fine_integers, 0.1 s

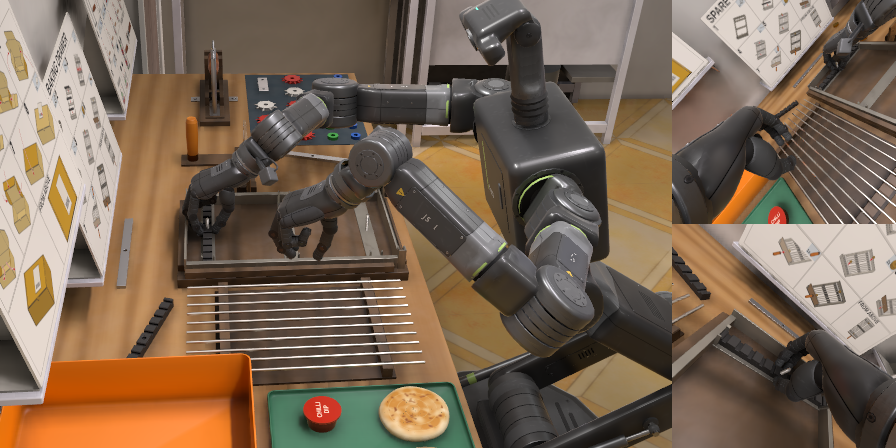R 670 5 861, 12 -1 -99, 99 3 12, 12, tips 15 33 124, 24 60 125, 6 59 125, -10 43 56, -22 42 51. L 518 307 1013, 0 -6 -100, -93 35 -2, 24, tips 15 -27 124, 24 -66 125, 6 -66 125, -10 -40 66, -21 -39 59. Base. Camera 639 1454 1803, -12 -83 -54, -99 11 5
67000,507,86136,21223,21778,1156,1163,1474,3277,12398,2403,5967,12491,566,5912,12518,-1033,4301,5585,-2209,4199,5070,51775,30667,101307,17631,-25546,735,2375,1495,-2736,12443,2360,-6632,12524,583,-6590,12537,-1003,-4036,6574,-2095,-3901,5946,0,0,0

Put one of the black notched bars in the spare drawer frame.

67001,499,86092,21228,21784,1143,0,1534,4427,12043,2263,5508,12319,609,5381,12352,-1069,4251,5565,-2140,4118,5139,51903,30517,101460,17824,-25590,558,2345,1507,-2742,12443,2356,-6609,12516,581,-6608,12544,-1009,-4044,6540,-2109,-3922,5953,4,-7,-1
